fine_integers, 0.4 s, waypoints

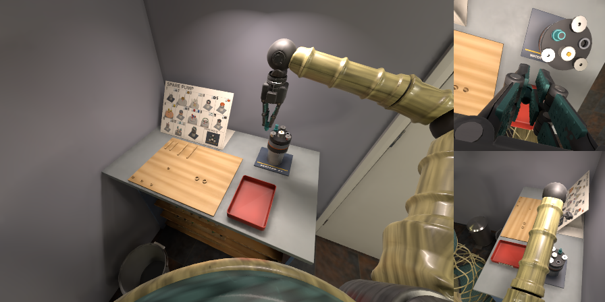R 663 -313 1147, -1 1 -100, -61 -79 0, 12. Base. Head -13 43. Camera 131 -19 1522, 71 -16 -68, -23 -97 0
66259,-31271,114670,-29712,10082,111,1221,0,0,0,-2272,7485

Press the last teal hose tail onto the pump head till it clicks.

67605,-42577,113609,-27615,15084,33,642,-4,0,-3,-2265,7484
